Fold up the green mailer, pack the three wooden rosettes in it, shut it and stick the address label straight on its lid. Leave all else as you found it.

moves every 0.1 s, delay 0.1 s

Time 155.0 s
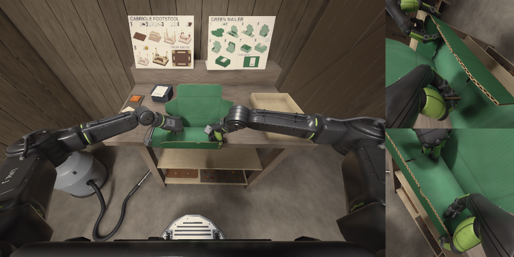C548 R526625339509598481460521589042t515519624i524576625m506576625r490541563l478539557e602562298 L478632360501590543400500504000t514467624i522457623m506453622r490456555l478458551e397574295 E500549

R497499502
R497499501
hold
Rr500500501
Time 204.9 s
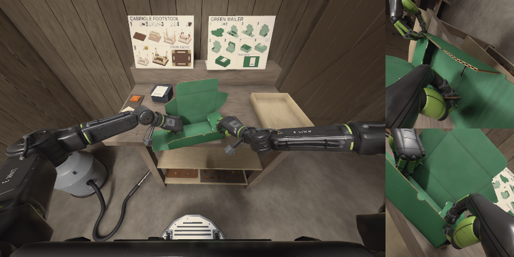C548 R533619351488591540454459578006t516539621i523557623m506563623r490541560l479540554e613550288 L477632360501590543400500503000t514467624i522457623m505454622r490456556l478458551e397574295 E500549

Rt499498502i500500501m500500502l500500498
Rt499497502r500501498l500501498
Rt499496502i500500501r500501499l500501499
R499504501501501498500m500500502r500500501l500500501
R497506500503503494500t500493501i501510501m500505502r500500502l500500502
R496507499502504491500t500493501m500506502r500499503l501499503
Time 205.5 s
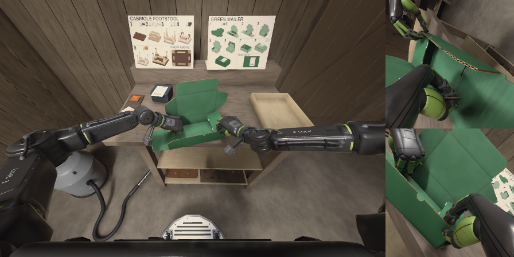C548 R533619351491590543454458578011t515534624i523558625m506562623r490542558l478541553e612551290 L477632360501590543400500503000t514467624i522456623m505454622r490456556l478458551e397574295 E500549

R496508500498503490500t500492500i500508500m500507502r500499504l500499504
R498507501496502490500i500504500m500506502
R499508501495503490500t500497500m500506502r500500502e488496512
R499508502495503491500t500497500i500503500m501508503r500500502l500500502e488499511
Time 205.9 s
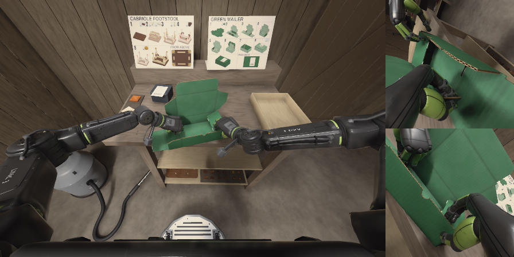C548 R532620351506591542451466580027t515525624i523568625m506567623r490541563l478540557e607549295 L477632360501590543400500503000t514467624i522456623m505454622r490456556l478458551e397574296 E500549

R499508503495502493500
R500507503495502493500m501508504r500500502
R501507504495502493500m501508504r500500502l501500501
R501508504495502493500m500508505
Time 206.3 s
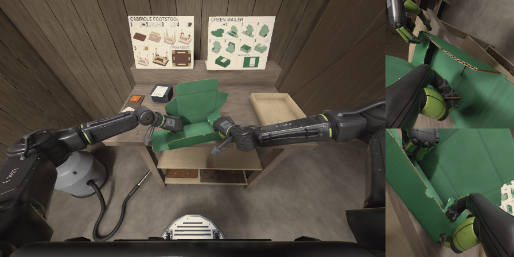C548 R532621351517591537451475583032t515523624i523570625m506569623r490541565l478539559e602546299 L477632360501590543400500503000t514467624i522456623m505454622r490456556l478458551e397574296 E500549

R501508504495502493500m500509505
R502508505495503493500m500510506
R503508505495503493500
R503509505495503494500m501512506
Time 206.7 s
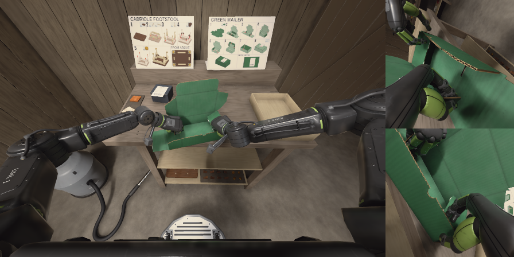C548 R531621352527590533451483585031t515523624i523570625m506567623r490541566l479539559e596544303 L477632361502590543400500503000t514467624i522456623m505454622r490456556l478458551e397574296 E500549

R504509505495502494500m501513506
R504510505495503493500m501514506
R504510505495503493500m501515506
R505511505495502495500m501515506
